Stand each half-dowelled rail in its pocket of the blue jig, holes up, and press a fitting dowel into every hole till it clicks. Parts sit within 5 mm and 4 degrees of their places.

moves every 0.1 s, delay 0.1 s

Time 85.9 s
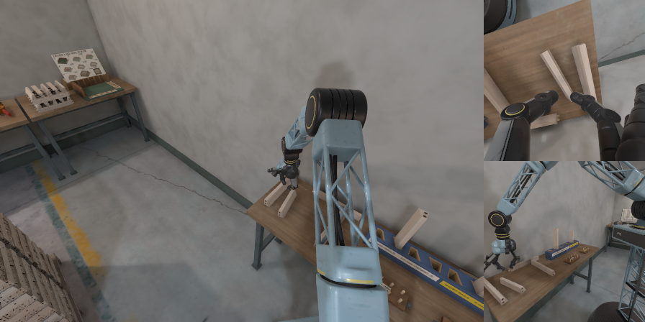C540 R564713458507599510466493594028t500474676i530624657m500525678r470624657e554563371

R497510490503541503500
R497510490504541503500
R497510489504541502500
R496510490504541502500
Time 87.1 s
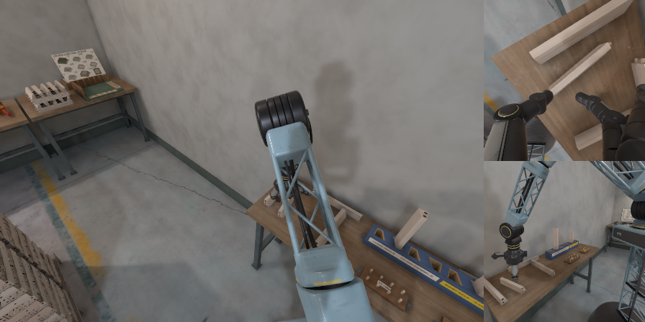C540 R560725447510599512597488520041t500467676i530624657m500531678r470624657e526567371

R497510490505540503500
R498509491505537503500
R498508492504529502500
R498508494503519501500
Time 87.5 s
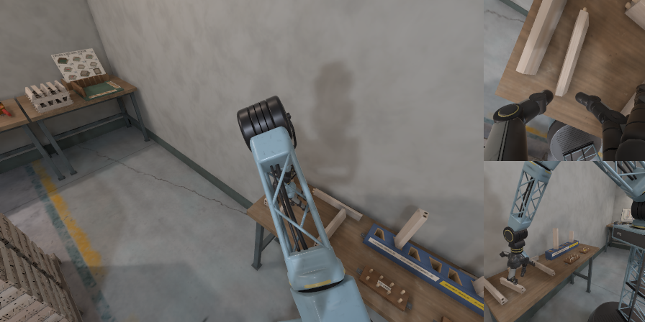C540 R559730442512599512591494459041t500467676i530624657m500531678r470624657e515572370

R498511495501510501500
R498512496500504500500
R499509497
R499505498
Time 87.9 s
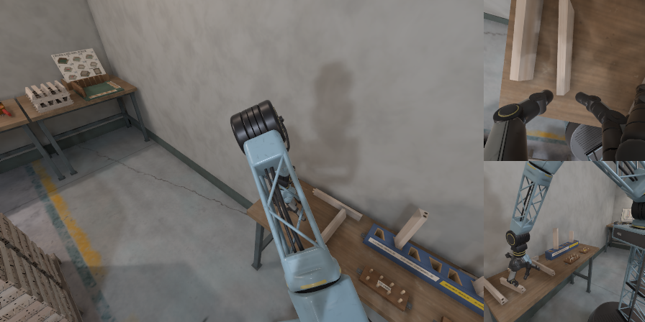C540 R558733440512599512584496447041t500467676i530624657m500531678r470624657e513574371

hold
hold
hold
R499508501
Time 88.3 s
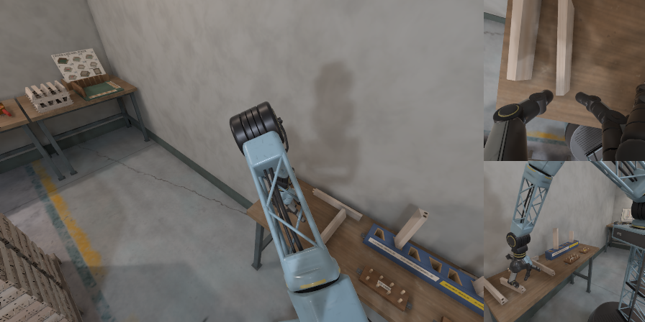C540 R558735440513598512585496447041t500467676i530624657m500531678r470624657e513575371

R499517503500499501500
R500525503
R502525503t500501500m500498500
R503521502t500505500m500495500
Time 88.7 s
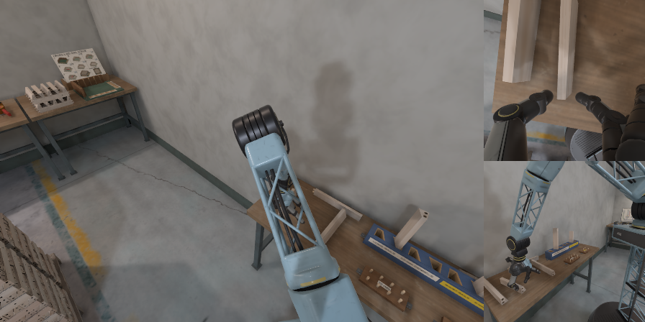C540 R558742441512599512585496448041t500467676i530624657m500531678r470624657e515581375

R502516502
R501510502t500505500m500495500
R501506501t500505500m500495500
Rt500505500m500495500
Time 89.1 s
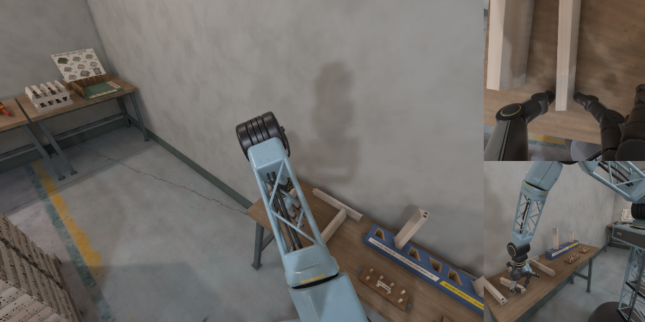C540 R559748442512599512585496448031t500472676i530624657m500526678r470624657e517585377

Rm500499500
Rt500501500m500497499
Rt500504498i500496503m500492497r500496504
Rt500506498i500493506m500487496r500493506
